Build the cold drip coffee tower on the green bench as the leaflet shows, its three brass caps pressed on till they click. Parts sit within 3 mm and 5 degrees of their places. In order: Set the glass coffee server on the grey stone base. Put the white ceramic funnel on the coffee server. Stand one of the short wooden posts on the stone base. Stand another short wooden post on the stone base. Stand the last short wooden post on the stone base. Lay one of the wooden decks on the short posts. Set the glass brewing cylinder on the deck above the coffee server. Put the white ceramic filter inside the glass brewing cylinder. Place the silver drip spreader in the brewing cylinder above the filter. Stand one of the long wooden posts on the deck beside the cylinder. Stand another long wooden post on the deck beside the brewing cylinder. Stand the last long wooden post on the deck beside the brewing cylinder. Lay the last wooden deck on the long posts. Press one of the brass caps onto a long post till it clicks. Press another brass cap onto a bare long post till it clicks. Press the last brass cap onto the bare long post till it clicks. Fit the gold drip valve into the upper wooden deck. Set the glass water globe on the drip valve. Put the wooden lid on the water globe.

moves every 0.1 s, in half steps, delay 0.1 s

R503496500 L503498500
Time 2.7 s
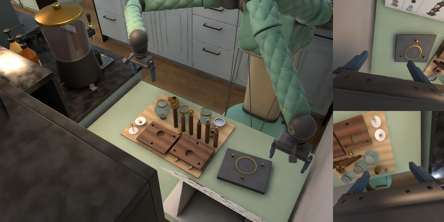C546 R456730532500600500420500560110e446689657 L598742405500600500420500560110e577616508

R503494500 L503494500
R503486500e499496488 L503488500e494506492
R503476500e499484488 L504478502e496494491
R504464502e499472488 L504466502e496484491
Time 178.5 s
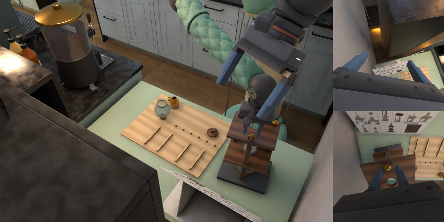C546 R563708416500600500407500538036e510626529 L528600351451581467451506587110e591554494

hold
hold
hold
R501498504
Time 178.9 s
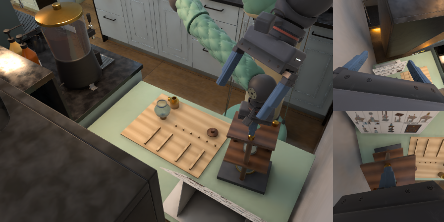C546 R563708416500600500407500538000e510626529 L528600351451581467451506587110e591554494

R501502504
R501508504
R500512503
R500512503
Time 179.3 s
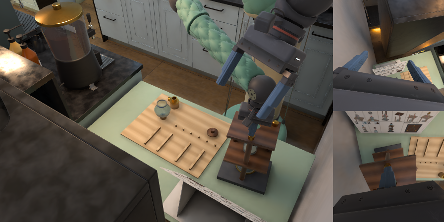C546 R563709416500600500407500538000e510627529 L528600351451581467451506587110e591554494

R499518506
R499524506
R500528503
R500532503
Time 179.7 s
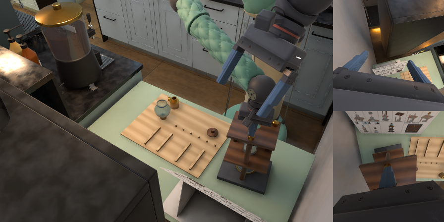C546 R563710416500600499407500538000e510628529 L528600351451581467451506587110e591555493

hold
R498530504
R499520506
R499506506
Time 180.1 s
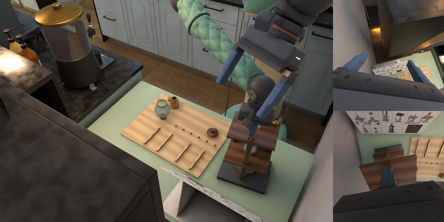C546 R563710416500600500407500538000e511628529 L528600351451581467451506587110e591556492

R499498506
R499490506500500500536
R500488507
hold
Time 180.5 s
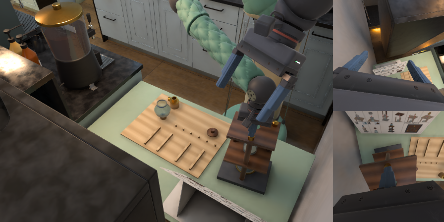C546 R562709416500600500407500538001e510627529 L528601350451581467451505587110e591555494

hold
hold
hold
R500500500
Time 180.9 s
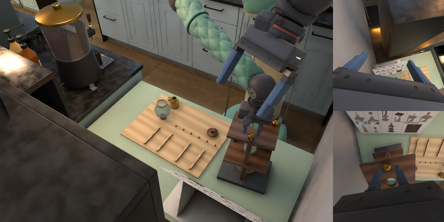C546 R563708417500600500407500538036e509626530 L528600351451581467451506587110e591554494

R500512500
R500522503
R499522506
R499516506
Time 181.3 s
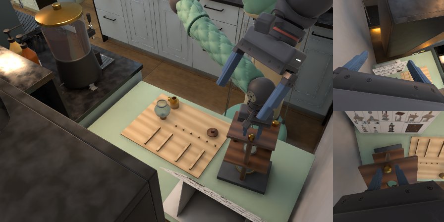C546 R563713416500600500407500538036e510629529 L528601350451581467451505587110e591555494

hold
R501500504
R501498504500500500464
hold
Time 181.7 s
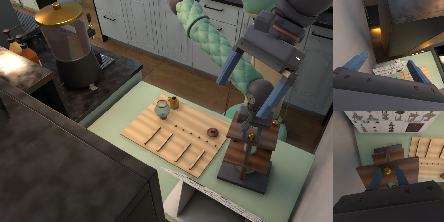C546 R563714416500600500407500538036e510630529 L528600351451581467451506587110e591554494

R500498503
hold
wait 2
R500494503
R500490503
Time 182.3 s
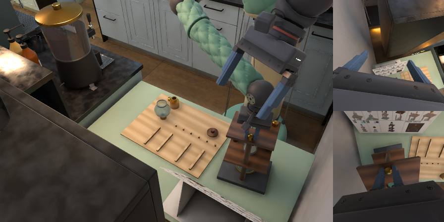C546 R563714416500600500407500538021e510630529 L528600351451581467451506587110e591554494

hold
hold
hold
R501498504
R501502504500500500517
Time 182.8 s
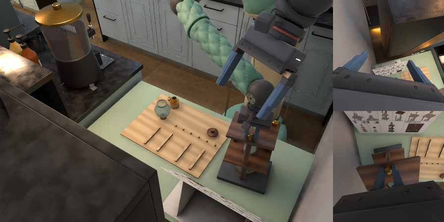C546 R563714416500600500407500538021e510629529 L528600351451581467451506587110e591554494

hold
hold
hold
R500494503
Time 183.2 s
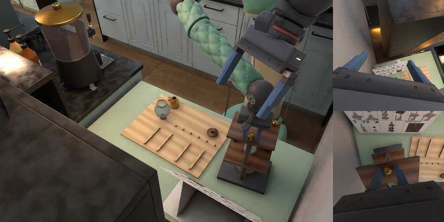C546 R563714416500600500407500538038e510630529 L528600351451581467451506587110e591554494

R500470503
R497446510
R481440538500496500500
R462452571500494500500
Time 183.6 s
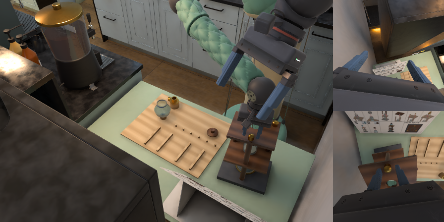C546 R562708417500600500407500537038e506625531 L528601350451581467451505587110e590554494

R448478592499494498500e424488555
R446502596499494498500
R442518598502492499500
R445526598503492500500
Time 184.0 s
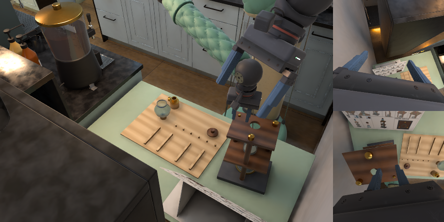C546 R551705435500600499406500533038e488621546 L527600351451581467451506587110e591554494

R448528596500494500500
R448526596500494500500
R447524597502494499500
R448524599502492499500e447512567
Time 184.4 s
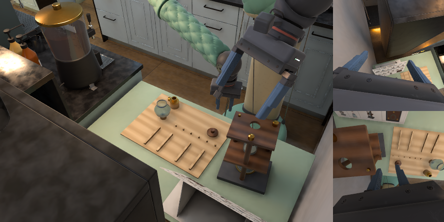C546 R540711455500600499404500528038e473623562 L528601351451581467451506587110e591554494

R445524598501492502500
R447522594501494502500
R448526596502494499500
R448526596502494499500
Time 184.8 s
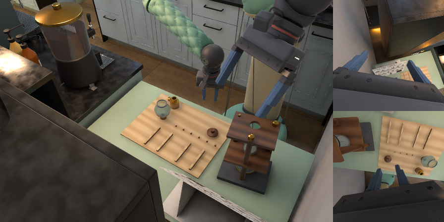C546 R528716476500600500403500523038e462623580 L527600351451581467451506587110e591555494

R448526596500494500500
R449524593500492500500e465508579
R448526596501492502500e468508582
R450524592501494502500e472514581
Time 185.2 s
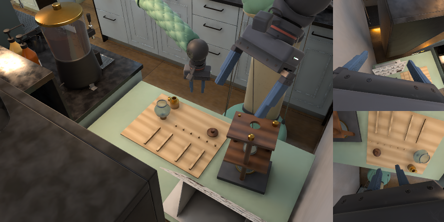C546 R516723496500600499402500518038e453624600 L527600351451581467451506587110e591556493

R452528591502494499500e474518585
R449534593502494499500e479520584
R452538591501494502500e482520582
R452542588501494502500e488522575
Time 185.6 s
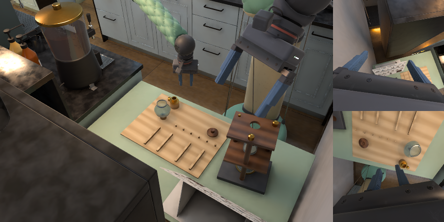C546 R505730515500600500401500513038e447627621 L527600351451581467451506587110e591555493

R456544583500494500500e491518570
R458550579500494500500e495526565
R464552570500494500500e497524554
R467554563500494500500e500528544
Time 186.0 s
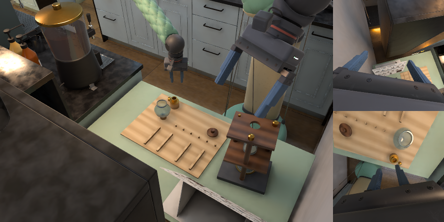C546 R495740533500600500400500509038e445630637 L527600351451581467451506587110e591555493

R470560558501494502500e500526534
R474564550501494502500
R478570545500494500500
R481576538500494500500
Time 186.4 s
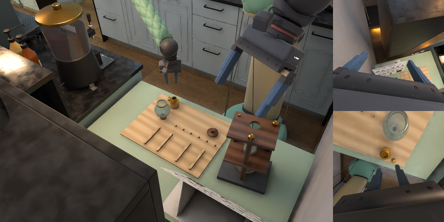C546 R488754544500600500400500504038e446635646 L527600351451581467451506587110e591555493

R485580530500496500500
R492582523500496500500
R497570512498496501500e505536469
R500556507500496503500
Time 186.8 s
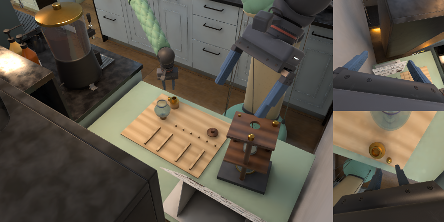C546 R485769550501600500400501501038e446641646 L527600351451581467451506587110e591555493

R501530502
hold
R503496500500500500500
hold
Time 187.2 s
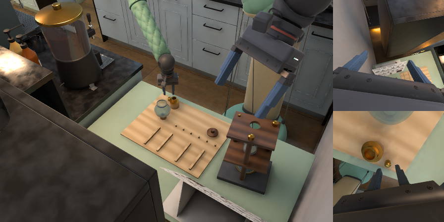C546 R484778551500600500400500499038e447645644 L527600351451581467451506587110e591555493

R503498500
R503512500
R503528498
R503536498
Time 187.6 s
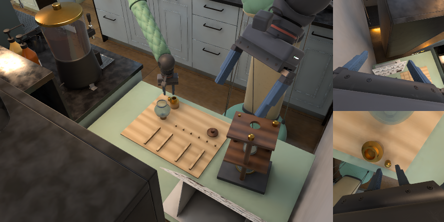C546 R485780550500600500400500499038e447646642 L527600351451581467451506587110e591556493

R504536499
R506530501
R503520500
R501510502
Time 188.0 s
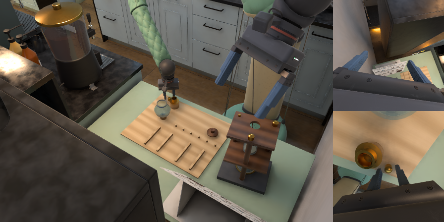C546 R485787550500600500400500499038e448650639 L527600351451581467451506587110e591555493

hold
hold
R503496500500500500462
hold
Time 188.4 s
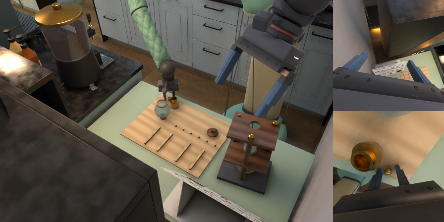C546 R485788550500600500400500499038e448651639 L527600351451581467451506587110e591555493

R503496500
hold
hold
hold
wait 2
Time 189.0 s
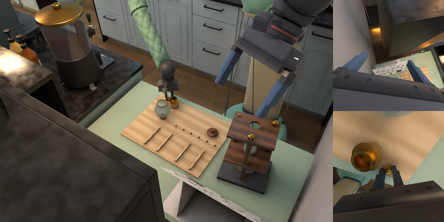C546 R485788550500600500400500499021e448651639 L527600351451581467451506587110e591555493

R506496498
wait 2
R503498500
hold
R503492500
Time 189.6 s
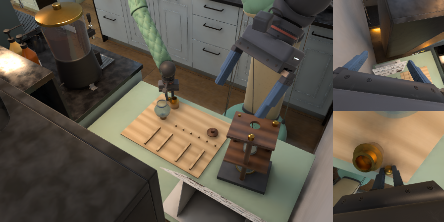C546 R485788550500600500400500499021e448651639 L527600351451581467451506587110e591555493

R503472500
R503446500
R505418497e493460507
R510398490e492450506
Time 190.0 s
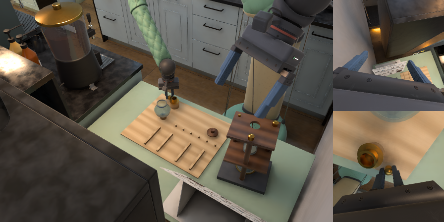C546 R485781550500600500400500499021e447646642 L527600351451581467451506587110e591555493

R516390481
R521396478
R527400466
R531404458
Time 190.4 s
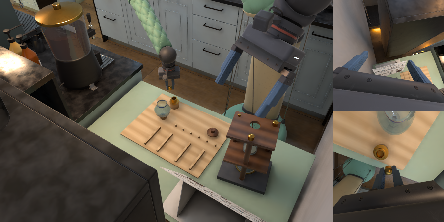C546 R488759545500600500400500499021e446636644 L527600351451581467451506587110e591555493

R537408449e498464450
R541414444
R546422437
R550426432
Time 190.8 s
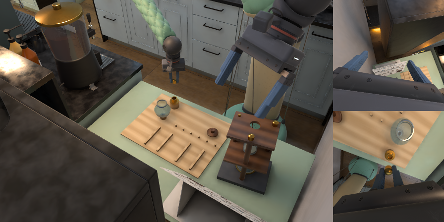C546 R496741534500600500400500499021e446629634 L527600351451581467451506587110e591556493

R552432428
R555438426
R556446423e516482405
R559448418e521482399
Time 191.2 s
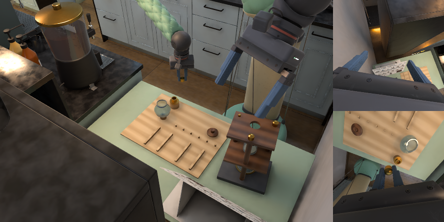C546 R505729521500600500400500499021e447625622 L527600351451581467451506587110e591555493

R561452417e525488398
R559458418e527494404
R560462415e534496400
R561466417e538498402
